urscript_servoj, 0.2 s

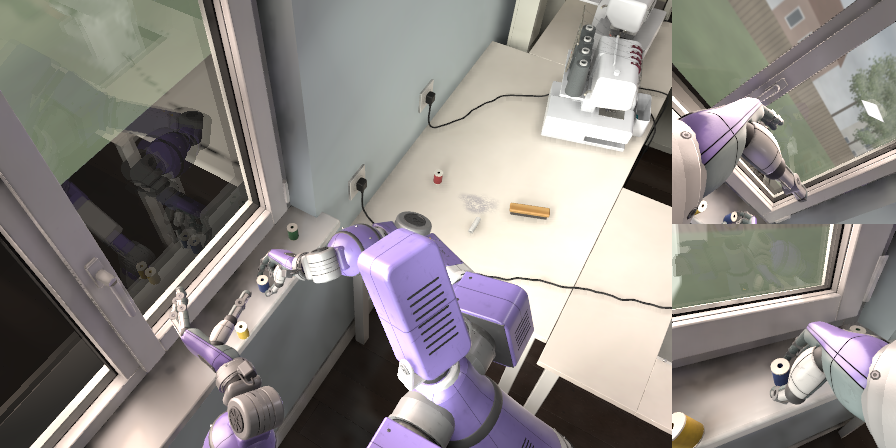R joints 105 34 -59 116 37 -93 110, 595 -50 228, 33 49 -81, 83 -55 0, 27, tips 14 18 124, 15 76 125, 6 43 72, -10 40 64. L joints 117 43 -8 119 65 -90 120, 470 178 622, 47 -88 2, -88 -47 4, 96, tips 15 12 123, 21 -106 124, 4 -106 125, -13 -107 122. Torso joints 319. Camera -36 487 1557, 35 -47 -81, -84 -54 -4
servoj([1.8259, 0.5932, -1.0302, 2.0220, 0.6490, -1.6227, 1.9241]) # right
rq_move(184) # right
set_thumb([0.014, 0.018, 0.124]) # right
set_index([0.015, 0.076, 0.125]) # right
set_middle([0.006, 0.043, 0.072]) # right
set_ring([-0.010, 0.040, 0.064]) # right
servoj([2.0490, 0.7523, -0.1314, 2.0772, 1.1263, -1.5683, 2.0909]) # left
rq_move(0) # left
set_thumb([0.015, 0.012, 0.123]) # left
set_index([0.021, -0.106, 0.124]) # left
set_middle([0.004, -0.106, 0.125]) # left
set_ring([-0.013, -0.107, 0.122]) # left
set_torso([0.319])

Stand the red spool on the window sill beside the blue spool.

servoj([1.8437, 0.5992, -1.0088, 2.0259, 0.6759, -1.6407, 1.9113]) # right
rq_move(182) # right
set_thumb([0.015, 0.017, 0.124]) # right
set_middle([0.006, 0.043, 0.073]) # right
set_ring([-0.010, 0.040, 0.066]) # right
